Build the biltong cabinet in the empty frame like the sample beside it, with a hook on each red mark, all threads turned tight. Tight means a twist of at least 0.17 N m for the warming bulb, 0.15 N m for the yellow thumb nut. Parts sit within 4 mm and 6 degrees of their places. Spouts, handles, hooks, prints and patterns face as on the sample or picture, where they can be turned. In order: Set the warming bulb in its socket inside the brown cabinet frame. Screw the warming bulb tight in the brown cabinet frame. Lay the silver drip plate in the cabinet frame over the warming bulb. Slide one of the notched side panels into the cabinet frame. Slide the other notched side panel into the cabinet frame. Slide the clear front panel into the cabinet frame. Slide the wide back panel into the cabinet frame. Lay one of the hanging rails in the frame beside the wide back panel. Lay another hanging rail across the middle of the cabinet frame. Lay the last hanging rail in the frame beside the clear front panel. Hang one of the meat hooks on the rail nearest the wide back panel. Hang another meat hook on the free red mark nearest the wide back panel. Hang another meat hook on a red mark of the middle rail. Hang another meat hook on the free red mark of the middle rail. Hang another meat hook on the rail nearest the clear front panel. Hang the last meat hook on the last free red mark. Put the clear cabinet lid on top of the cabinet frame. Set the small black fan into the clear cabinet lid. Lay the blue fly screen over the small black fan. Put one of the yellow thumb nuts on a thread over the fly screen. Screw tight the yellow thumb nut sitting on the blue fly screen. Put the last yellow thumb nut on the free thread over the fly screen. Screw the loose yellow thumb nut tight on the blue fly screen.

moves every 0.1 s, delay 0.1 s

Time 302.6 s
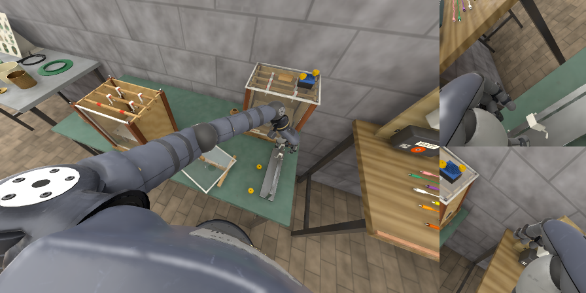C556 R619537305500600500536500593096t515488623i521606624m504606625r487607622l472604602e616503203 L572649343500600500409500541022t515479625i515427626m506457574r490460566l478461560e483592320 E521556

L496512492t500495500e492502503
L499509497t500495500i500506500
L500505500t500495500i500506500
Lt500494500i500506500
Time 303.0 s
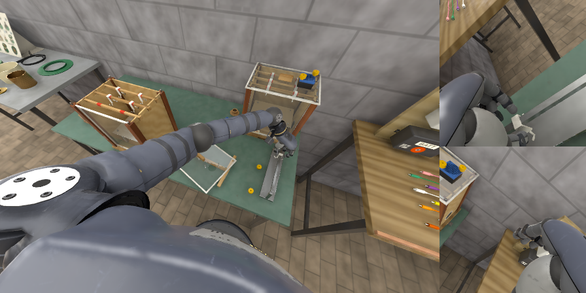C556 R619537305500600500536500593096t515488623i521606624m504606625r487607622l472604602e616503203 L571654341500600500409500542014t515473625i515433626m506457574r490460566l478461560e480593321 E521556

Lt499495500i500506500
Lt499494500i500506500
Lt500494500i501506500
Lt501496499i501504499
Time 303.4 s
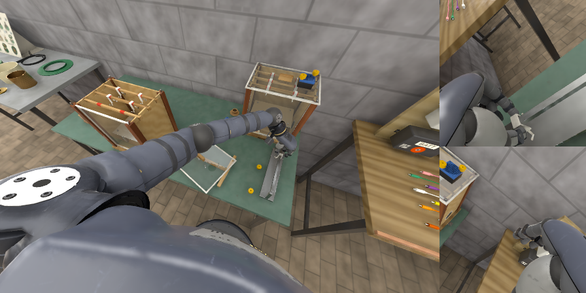C556 R619537305500600500536500593096t515488623i521606624m504606625r487607622l472604602e616503203 L571654341500600500409500542006t515468625i515438626m506457574r490460566l478461560e480593321 E521556

Lt501492497i501508497m500500498r500500498l500499498
Lt502487495i502512495m500500497r500500497l501500497
Lt501487496m500500497l501499497
Lm500500497r500500497l501499497
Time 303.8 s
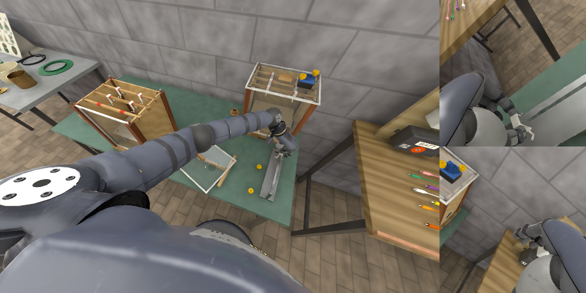C556 R619537305500600500536500593096t515488623i521606624m504606625r487607622l472604602e616503203 L571654341500600500409500542005t515467625i516440625m506456572r490460564l479461558e480593320 E521556

Lm500500497r500500497
Lm500500497r500500497l500500498
Lm500500497r500500497l500500498
Le502503497
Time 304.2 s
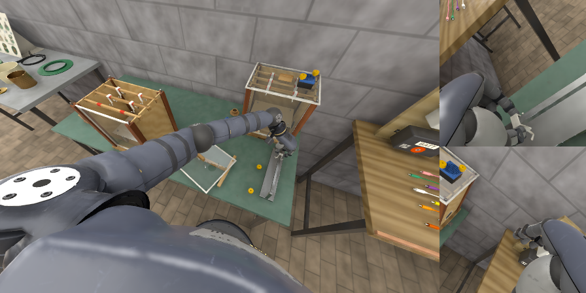C556 R619537305500600500536500593096t515488623i521606624m504606625r487607622l472604602e616503203 L571654341500600500409500542005t515468625i516440625m506456569r490460561l479460555e480593320 E521556

Lm500500497r500499497l500499498e503507494
Le504509492
Lm500500497l500499498
Lm500500497r499499498
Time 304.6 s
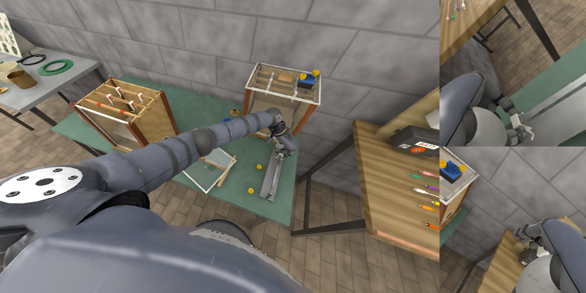C556 R619537305500600500536500593096t515488623i521606624m504606625r487607622l472604602e616503203 L571654341500600500409500542005t515468625i516440625m506456566r490459558l479459552e481596318 E521556

Le502503498
hold
Lt502488496m500499499r500499499
hold
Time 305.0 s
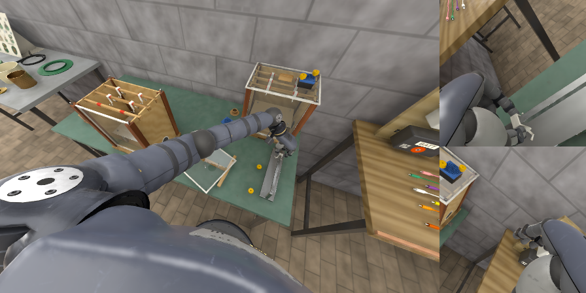C556 R619537305500600500536500593096t515488623i521606624m504606625r487607622l472604602e616503203 L571654341500600500409500542005t515468625i516440625m506456563r490458556l478459551e481597317 E521556

L500498500
L500491500e497496505
L500483501e494491510
L500475500e492485515
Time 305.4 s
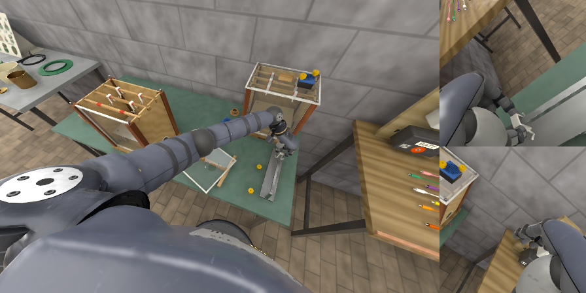C556 R619537305500600500536500593096t515488623i521606624m504606625r487607622l472604602e616503203 L571651341500600500409500542005t516468624i516440625m506455563r490457556l478459551e481596318 E521556

L498469500e490484516
L493464501
L487462503
L480459505499498500500
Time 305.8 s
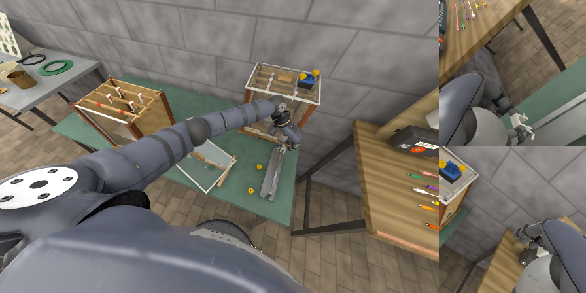C556 R619537305500600500536500593096t515488623i521606624m504606625r487607622l472604602e616503203 L569637341500600500409500542005t516467624i516440625m506455563r490457556l478459551e476590324 E521556

L473457506499496500500
L469456508500494500500
L468457508500493500500
L468458507500491500500e468486513
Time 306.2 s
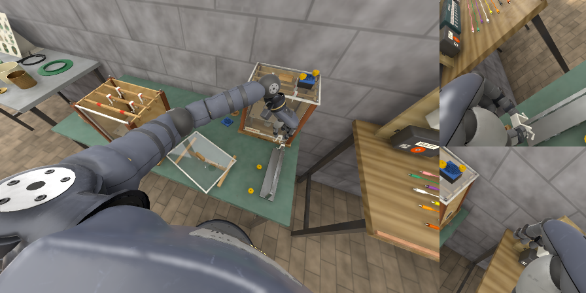C556 R619537305500600500536500593096t515488623i521606624m504606625r487607622l472604602e616503203 L558619344501600500406501535005t516467624i516440625m506455563r490457556l478459551e464587331 E521556

L468458507499490501500
L467458507499490501500
L467459508500489500500
L467459508500488500500
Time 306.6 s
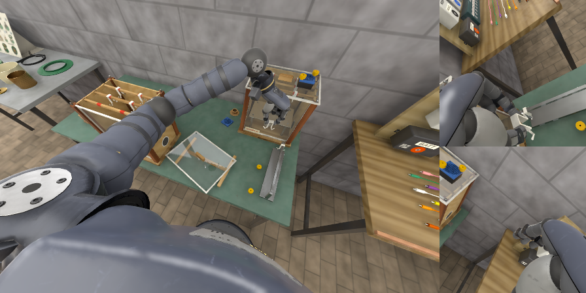C556 R619537305500600500536500593096t515488623i521606624m504606625r487607622l472604602e616503203 L543601347501600500402500521005t516467624i516440625m506455563r490457556l478459551e451581336 E521556

L466459508499488500500
L465460508499488501500
L464462508500487501500
L463463508500486500500
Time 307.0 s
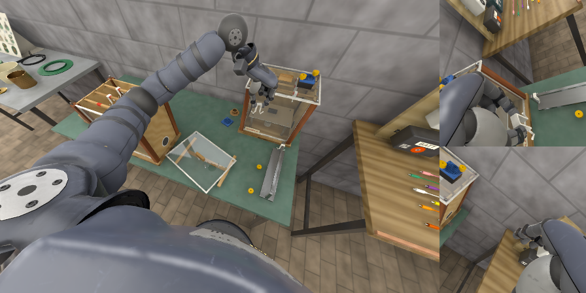C556 R619537305500600500536500593096t515488623i521606624m504606625r487607622l472604602e616503203 L529583351501600500400501502005t516467624i516440625m506455563r490457556l478459551e438574338 E521556

L461465508500486500500
L458468508500486501500
L456472508500486501500
L453476509500485500500e463485491
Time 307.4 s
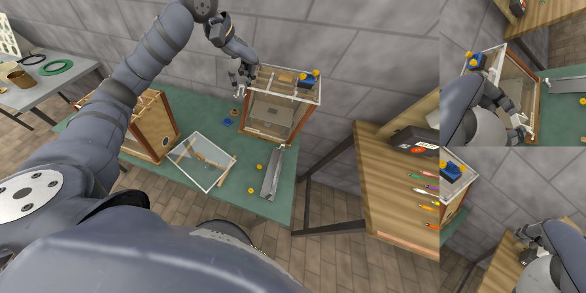C556 R619537305500600500536500593096t515488623i521606624m504606625r487607622l472604602e616503203 L511569355500600501402501481005t516467624i516440625m506455563r490457556l478459551e426567337 E521556

L451481509499485500500
L449490509499485500500
L448498508500485500500
L449507508500485501500
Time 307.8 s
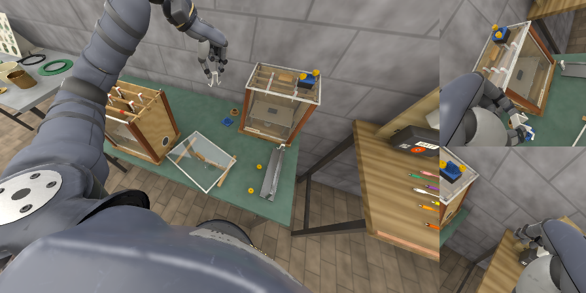C556 R619537305500600500536500593096t515488623i521606624m504606625r487607622l472604602e616503203 L490562359501600500409501459005t516467624i516440625m506455563r490457556l478459551e409562332 E521556

L450514507500486501500
L450517506500486500500
L450517506500486500500
L449516506500486501500
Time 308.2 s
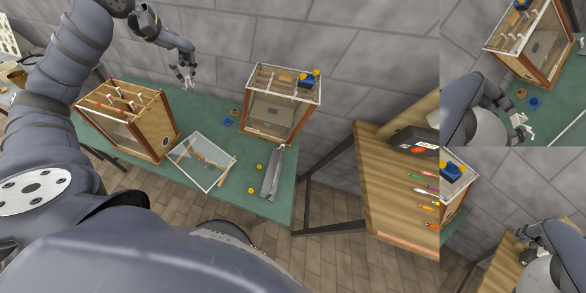C556 R619537305500600500536500593096t515488623i521606624m504606625r487607622l472604602e616503203 L468568362501600500420501440005t516467624i516440625m506455563r490457556l478459551e390562319 E521556

L448514506500486501500
L448512506500486500500
L449511505500487500500
L448509505500488500500
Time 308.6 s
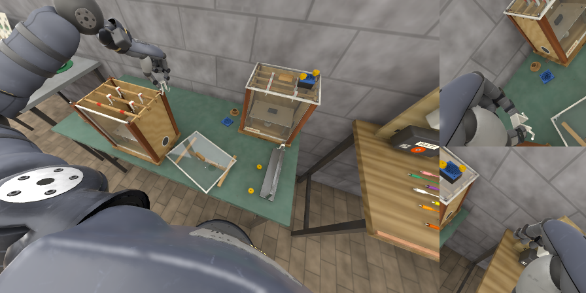C556 R619537305500600500536500593096t515488623i521606624m504606625r487607622l472604602e616503203 L446574364500600500434501425005t516467624i516440625m506455563r490457556l478459551e374555300 E521556

L448508505500488500500e485466458
L447507505500488500500
L447507505500489500500
L447506505500490500500
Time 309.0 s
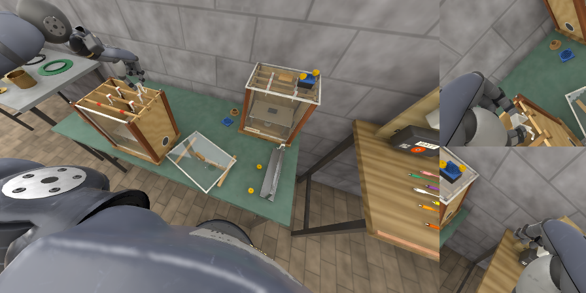C556 R619537305500600500536500593096t515488623i521606624m504606625r487607622l472604602e616503203 L423577367500600501448501414005t516467624i516440625m506455563r490457556l478459551e367540282 E521556

L447506504500491500500
L447506504500492501500
L447506504500493501500
L448507505500495500500
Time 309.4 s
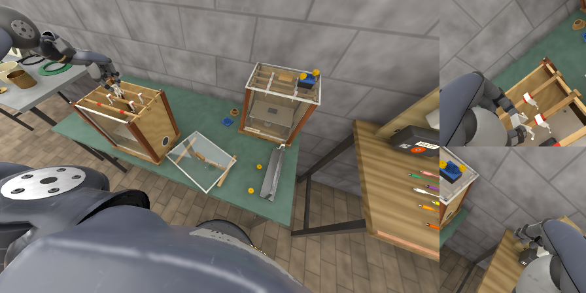C556 R619537305500600500536500593096t515488623i521606624m504606625r487607622l472604602e616503204 L400580369500600500460500408005t516467624i516440625m506455563r490457556l478459551e366533272 E521556

L450509505
L455510504
L464511503
L476511502
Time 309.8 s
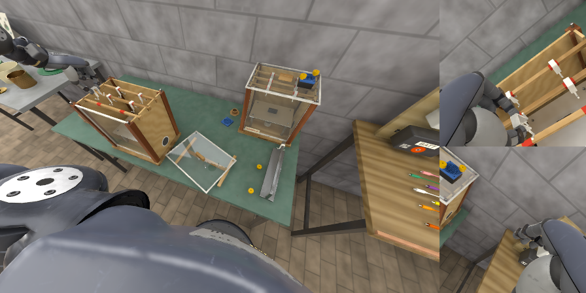C556 R619537305500600500536500593096t515488623i521606624m504606625r487607622l472604602e616503203 L379584371501600500463501407005t516467624i516440625m506455563r490457556l478459551e365534270 E521556

L487510501
L495506500
hold
hold
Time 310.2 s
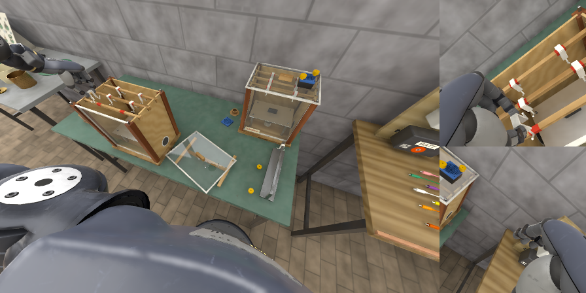C556 R619537305500600500536500593096t515488623i521606624m504606625r487607622l472604602e616503203 L374587371500600500463500407005t516467624i516440625m506455563r490457556l478459551e365536271 E521556

hold
L500502499501499501500
L500504498502499502500
L500505498502500502500
L500504499502500501500
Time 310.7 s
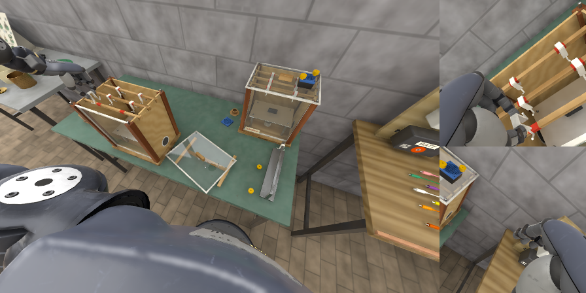C556 R619537305500600500536500593096t515488623i521606624m504606625r487607622l472604602e616503203 L374588370498600502463501407005t516467624i516440625m506455563r490457556l478459551e365535269 E521556

L500505499
L500505500
L500505500
L500505500
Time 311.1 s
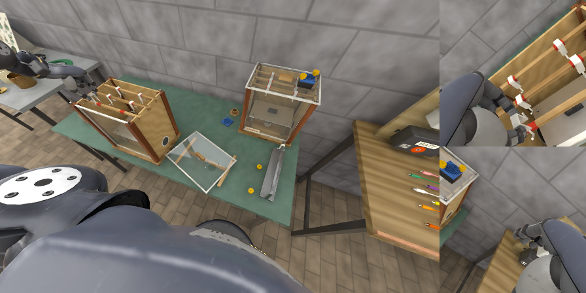C556 R619537305500600500536500593096t515488623i521606624m504606625r487607622l472604602e616503203 L374590371498600504463503407005t516467624i516440625m506455563r490457556l478459551e365535269 E521556

L500505500
L500505500
L500505500
L500505500
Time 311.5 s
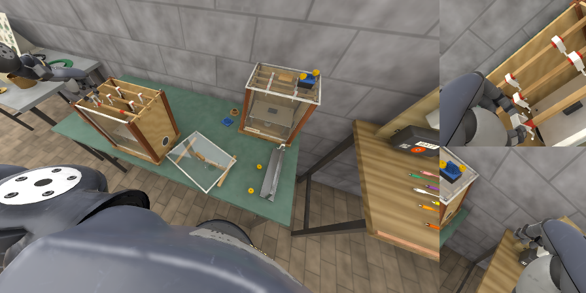C556 R619537305500600500536500593096t515488623i521606624m504606625r487607622l472604602e616503203 L374593370498600503463502407005t516467624i516440625m506455563r490457556l478459551e365535269 E521556

L500506500
L500506500
L500505500
L500505500
